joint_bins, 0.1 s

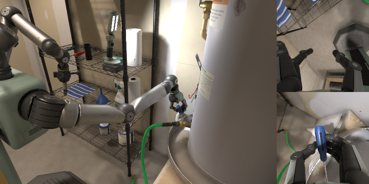R joints 60 20 2 45 -12 -87 53, 778 -495 684, 27 -23 -94, 49 -81 34, 17, tips 0 -20 145, 23 14 145, 0 15 146, -23 13 145. L joints 147 12 -114 128 -68 41 -108, 369 109 840, 5 30 -95, -53 -80 -28, 55, tips 0 37 145, 23 -101 131, 0 -35 146, -23 -101 131. Torso joints 459. Camera -194 -815 1355, 73 49 -48, 55 -83 0

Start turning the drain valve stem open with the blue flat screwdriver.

142 129 128 103 131 133 124 5 128 128 128 128 128 128 128 128 128 128 128 128 128 128 128 128 128 128 128 111 128 128 128 128 128 128 128 128 128 128 128 128 128
